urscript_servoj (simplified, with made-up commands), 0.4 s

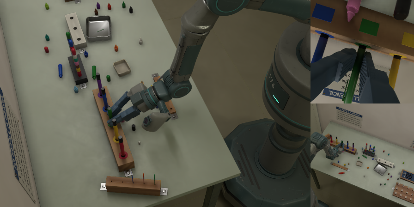R joints 3 61 109 -10 -54 2, 734 -6 74, 90 8 -43, -9 100 0, 12. Torso joints 235. Base. Camera 755 701 1217, -13 -54 -83, -97 24 -1
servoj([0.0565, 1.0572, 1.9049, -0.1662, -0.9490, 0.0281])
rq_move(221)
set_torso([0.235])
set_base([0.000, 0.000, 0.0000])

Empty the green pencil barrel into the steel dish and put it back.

servoj([0.0585, 1.0509, 1.9088, -0.1707, -0.9378, 0.0330])
rq_move(184)
